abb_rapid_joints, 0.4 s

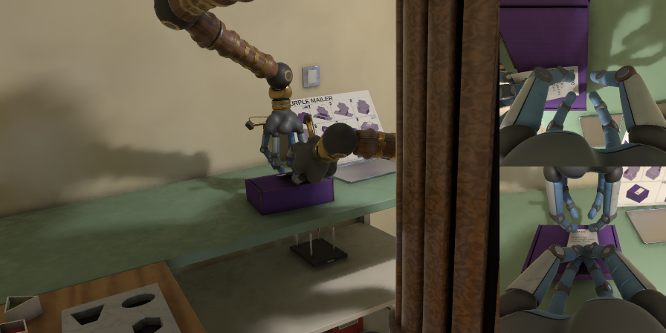R joints 45 28 -115 116 -34 -84 -152, 601 51 960, 89 2 -47, -31 -71 -63, 2, tips 0 -10 179, 11 1 179, 0 12 179, -11 1 179. L joints 20 91 -119 85 94 -62 -70, 714 53 952, 0 0 -100, 69 72 0, 48, tips 0 34 179, 33 0 179, 0 -33 179, -33 0 179. Torso joints 466. Base. Camera -524 498 1299, 94 -25 -25, -28 -96 -9
T_ROB_R: MoveAbsJ [45.3,28.3,-114.7,116.4,-34.2,-84.4,-152.0], vmax, fine, tool0;
T_ROB_R: g_MoveTo 2.4;
T_ROB_R: Set_thumb [0.0,-10.0,179.2];
T_ROB_R: Set_index [11.1,1.2,179.0];
T_ROB_R: Set_middle [-0.3,12.0,178.7];
T_ROB_R: Set_ring [-10.9,0.8,179.3];
T_ROB_L: MoveAbsJ [20.2,91.1,-118.7,85.4,93.6,-61.5,-69.8], vmax, fine, tool0;
T_ROB_L: g_MoveTo 47.5;
T_ROB_L: Set_thumb [0.0,33.7,178.9];
T_ROB_L: Set_index [33.1,-0.4,178.9];
T_ROB_L: Set_middle [-0.1,-33.5,178.8];
T_ROB_L: Set_ring [-33.1,-0.1,178.8];
Set_torso [466.0];
Set_base [0.0,0.0,0.0];

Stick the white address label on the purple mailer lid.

T_ROB_R: MoveAbsJ [45.9,27.9,-115.1,116.0,-34.3,-83.7,-152.1], vmax, fine, tool0;
T_ROB_R: g_MoveTo 0.0;
T_ROB_R: Set_thumb [-1.0,-2.3,175.0];
T_ROB_R: Set_index [0.8,1.2,173.0];
T_ROB_R: Set_middle [-1.3,1.2,172.6];
T_ROB_R: Set_ring [2.1,0.7,172.4];
T_ROB_L: MoveAbsJ [19.9,89.6,-119.3,84.3,92.6,-60.9,-70.0], vmax, fine, tool0;
T_ROB_L: g_MoveTo 47.9;
T_ROB_L: Set_thumb [0.0,33.9,179.0];
T_ROB_L: Set_index [33.5,-0.4,179.0];
T_ROB_L: Set_middle [-0.1,-33.8,178.9];
T_ROB_L: Set_ring [-33.3,-0.1,178.9];
Set_torso [465.1];
